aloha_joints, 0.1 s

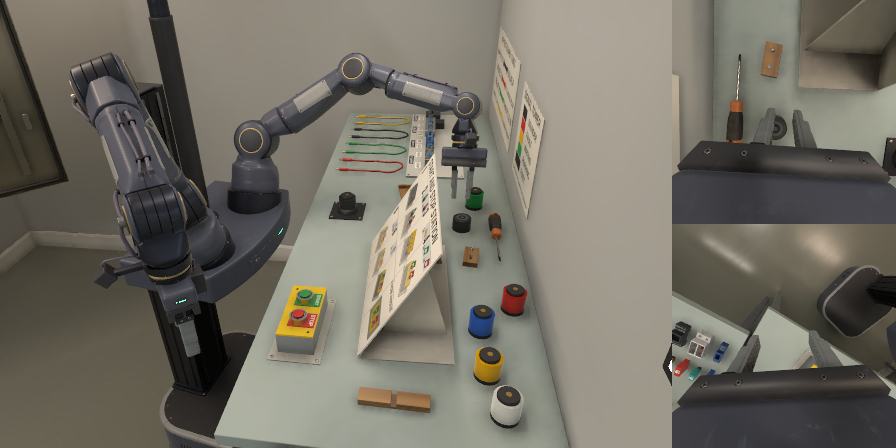R joints 34 5 -11 91 -14 70 -89, 303 -528 201, 0 0 -100, -73 68 0, 67. L joints 11 54 19 50 -15 75 102, 647 194 127, 5 -36 -93, -99 -16 1, 24. Torso joints 519. Base. Camera 757 -1015 769, -31 80 -52, 94 33 -4
[0.185, 0.943, 0.328, 0.872, -0.254, 1.306, 1.786, 0.22, 0.597, 0.083, -0.194, 1.595, -0.244, 1.222, -1.555, 0.61, 0.519, 0.000, 0.000, 0.000]

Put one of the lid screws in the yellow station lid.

[0.121, 1.077, 0.311, 0.740, -0.265, 1.291, 1.801, 0.22, 0.598, 0.083, -0.194, 1.595, -0.243, 1.222, -1.556, 0.61, 0.520, 0.000, 0.000, 0.000]
